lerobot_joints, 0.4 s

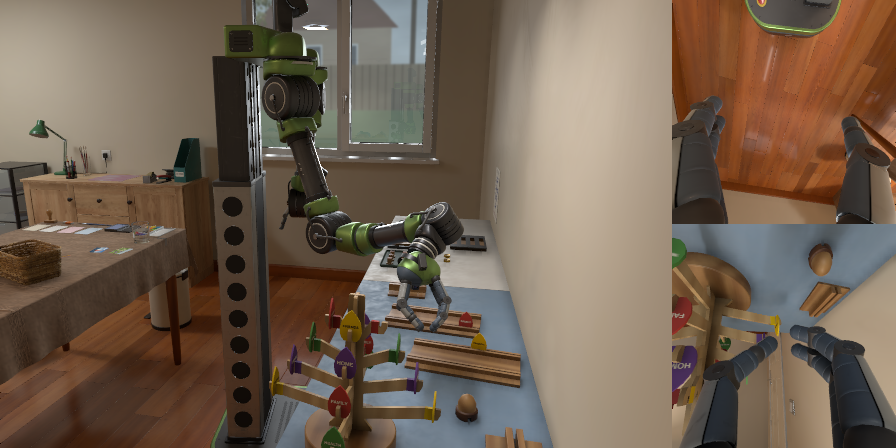R joints 38 16 93 -58 -104 -49, 406 -677 970, 10 -67 -73, 99 15 0, 14, tips 0 -16 145, 12 15 146, -12 15 146. L joints 88 -27 133 -41 -103 -99, 17 422 887, 0 0 -100, -100 0 0, 126, tips 0 75 145, 12 -74 147, -12 -74 147. Torso joints 665. Base. Camera 273 -1616 1404, -5 97 -24, 100 5 0
{"right_j1.pos": 38.3, "right_j2.pos": 16.0, "right_j3.pos": 93.3, "right_j4.pos": -58.3, "right_j5.pos": -104.0, "right_j6.pos": -48.7, "right_grip.pos": 11, "right_thumb_x.pos": 0.0, "right_thumb_y.pos": -15.8, "right_thumb_z.pos": 145.2, "right_index_x.pos": 11.5, "right_index_y.pos": 15.0, "right_index_z.pos": 146.4, "right_middle_x.pos": -11.5, "right_middle_y.pos": 14.8, "right_middle_z.pos": 146.4, "left_j1.pos": 88.1, "left_j2.pos": -27.3, "left_j3.pos": 132.6, "left_j4.pos": -41.3, "left_j5.pos": -102.9, "left_j6.pos": -98.6, "left_grip.pos": 100, "left_thumb_x.pos": 0.0, "left_thumb_y.pos": 75.2, "left_thumb_z.pos": 145.4, "left_index_x.pos": 11.5, "left_index_y.pos": -74.1, "left_index_z.pos": 146.5, "left_middle_x.pos": -11.5, "left_middle_y.pos": -74.1, "left_middle_z.pos": 146.5, "t1.pos": 664.8, "forward.pos": 0.0, "left.pos": 0.0, "turn_left.pos": 0.0}

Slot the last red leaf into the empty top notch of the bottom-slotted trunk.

{"right_j1.pos": 28.3, "right_j2.pos": 4.7, "right_j3.pos": 103.8, "right_j4.pos": -54.4, "right_j5.pos": -94.7, "right_j6.pos": -54.3, "right_grip.pos": 11, "right_thumb_x.pos": 0.0, "right_thumb_y.pos": -15.9, "right_thumb_z.pos": 145.2, "right_index_x.pos": 11.5, "right_index_y.pos": 14.5, "right_index_z.pos": 146.5, "right_middle_x.pos": -11.5, "right_middle_y.pos": 14.4, "right_middle_z.pos": 146.4, "left_j1.pos": 88.1, "left_j2.pos": -27.3, "left_j3.pos": 132.6, "left_j4.pos": -41.3, "left_j5.pos": -102.9, "left_j6.pos": -98.6, "left_grip.pos": 100, "left_thumb_x.pos": 0.0, "left_thumb_y.pos": 75.2, "left_thumb_z.pos": 145.4, "left_index_x.pos": 11.5, "left_index_y.pos": -74.1, "left_index_z.pos": 146.5, "left_middle_x.pos": -11.5, "left_middle_y.pos": -74.1, "left_middle_z.pos": 146.5, "t1.pos": 664.8, "forward.pos": 0.0, "left.pos": 0.0, "turn_left.pos": 0.0}
